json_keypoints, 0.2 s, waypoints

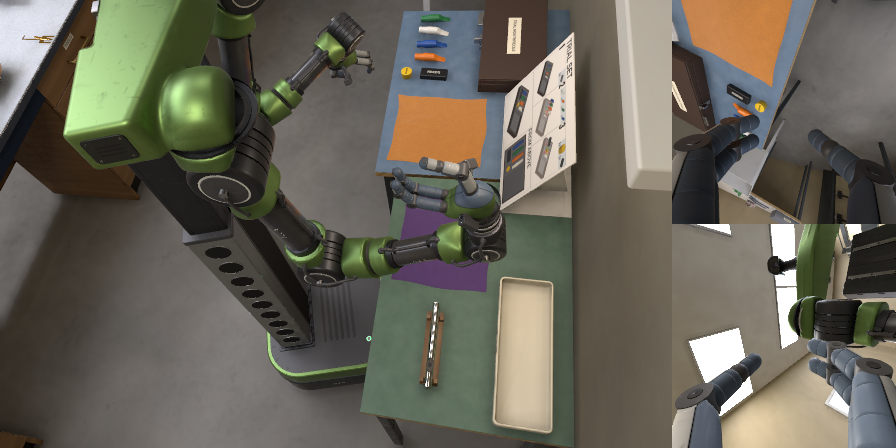R 352 -277 1513, -71 19 67, -64 21 -74, 49, tips 0 -33 145, 12 33 146, -12 33 146. L 281 427 1032, 33 34 -88, -94 6 -33, 52, tips 0 35 145, 12 -34 146, -12 -34 146. Base. Camera 306 -734 2207, -10 49 -87, 98 -10 -17
{"right": {"points": [437.3, -300.4, 1432.5, 373.9, -284.6, 1538.9, 329.5, -270.3, 1487.9], "thumb": [0.0, -33.0, 145.2], "index": [11.5, 33.2, 146.4], "middle": [-11.5, 33.2, 146.4]}, "left": {"points": [241.4, 385.8, 1136.9, 247.6, 429.3, 1019.7, 315.0, 424.9, 1043.5], "thumb": [0.0, 34.6, 145.2], "index": [11.5, -34.0, 146.2], "middle": [-11.5, -34.0, 146.2]}, "base": [0.0, 0.0, 0.000]}

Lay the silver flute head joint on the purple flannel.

{"right": {"points": [438.2, -308.5, 1375.5, 426.4, -302.0, 1500.3, 361.9, -281.5, 1471.5], "thumb": [0.0, -36.4, 145.7], "index": [11.5, 34.5, 146.6], "middle": [-11.5, 34.5, 146.6]}, "left": {"points": [241.3, 385.8, 1136.9, 246.3, 429.4, 1019.1, 316.4, 424.8, 1044.0], "thumb": [0.0, 36.4, 145.3], "index": [11.5, -35.4, 146.3], "middle": [-11.5, -35.4, 146.3]}}
